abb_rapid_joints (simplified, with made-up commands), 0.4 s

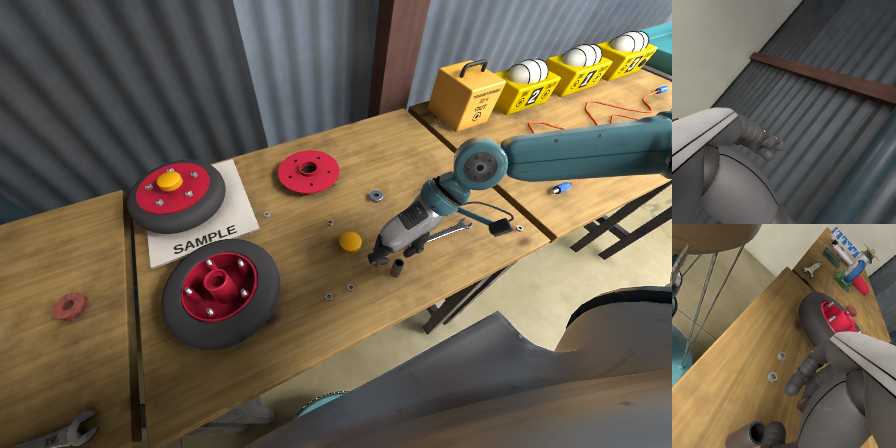R joints 88 80 -107 128 101 -42 -51, 319 -241 69, 0 0 -100, 9 100 0, 18, tips 17 24 106, 17 70 107, 6 44 75. L joints 32 99 21 133 34 -80 144, 434 438 631, 100 -9 2, -8 -96 -26, 96, tips 15 12 123, 21 -106 124, 4 -106 125. Torso joints 309. Base. Head -25 54. Camera 134 -31 534, 53 -25 -81, -42 -91 0
T_ROB_R: MoveAbsJ [87.9,79.9,-107.5,128.0,101.0,-42.1,-50.5], v10, fine, tool0;
T_ROB_R: g_MoveTo 17.8;
T_ROB_R: Set_thumb [17.0,24.0,106.4];
T_ROB_R: Set_index [17.0,70.1,107.4];
T_ROB_R: Set_middle [6.3,43.5,74.6];
T_ROB_L: MoveAbsJ [31.5,98.6,21.4,132.9,34.1,-79.8,144.5], v10, fine, tool0;
T_ROB_L: g_MoveTo 96.0;
T_ROB_L: Set_thumb [15.1,11.9,123.1];
T_ROB_L: Set_index [21.2,-105.6,124.3];
T_ROB_L: Set_middle [4.1,-106.2,125.3];
Set_torso [308.5];
Set_base [0.0,0.0,0.0];
Set_head [-25.1,53.9];

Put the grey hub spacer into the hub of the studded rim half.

T_ROB_R: MoveAbsJ [87.5,81.3,-107.2,127.2,102.8,-42.8,-53.5], v20, fine, tool0;
T_ROB_R: Set_thumb [16.3,24.6,106.1];
T_ROB_R: Set_index [17.0,69.9,107.3];
T_ROB_R: Set_middle [6.3,43.6,74.7];
Set_base [-0.1,-0.2,0.0];
